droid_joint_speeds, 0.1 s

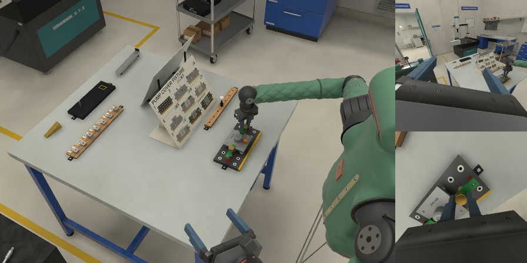R joints -26 58 16 119 -122 92 70, 471 -593 83, 0 0 -100, -80 -60 0, 27. L joints 30 45 22 142 -89 71 -9, 527 305 693, 65 -76 -7, -74 -61 -30, 110. Torso joints 888. Base. Camera 468 743 1491, 12 -66 -74, -99 -15 -3

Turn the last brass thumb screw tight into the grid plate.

[0.23, -0.44, 0.12, 0.00, -0.27, 0.41, 1.87, 1.00, 0.00, 0.00, 0.00, 0.00, 0.00, 0.00, 0.00, 0.00, -0.001, 0.000, 0.000, 0.00]
